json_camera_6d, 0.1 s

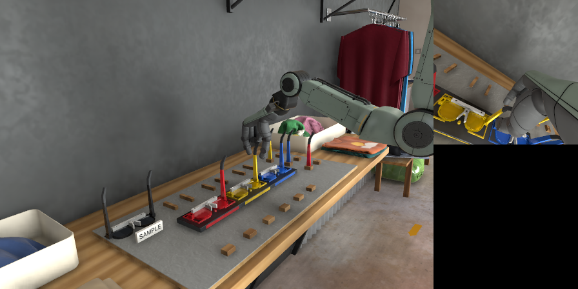R 128 24 1049, 1 95 31, -68 -22 70, 20, tips 19 29 149, 20 83 150, 8 52 89, -13 49 79. Base. Camera 436, -5 -96 -26
{"arm": {"position": [0.128, 0.024, 1.049], "rotation": [-0.734, 0.216, -0.644, -0.679, -0.221, 0.700], "gripper": 0.020, "thumb": [0.019, 0.029, 0.149], "index": [0.020, 0.083, 0.150], "middle": [0.008, 0.052, 0.089], "ring": [-0.013, 0.049, 0.079]}, "base": [0.000, 0.000, 0.000]}

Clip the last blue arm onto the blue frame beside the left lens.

{"arm": {"position": [0.131, 0.001, 1.038], "rotation": [-0.734, 0.216, -0.644, -0.679, -0.220, 0.700], "gripper": 0.023, "thumb": [0.020, 0.027, 0.149], "index": [0.020, 0.085, 0.150], "middle": [0.007, 0.053, 0.089], "ring": [-0.013, 0.049, 0.079]}, "base": [0.000, 0.000, 0.000]}
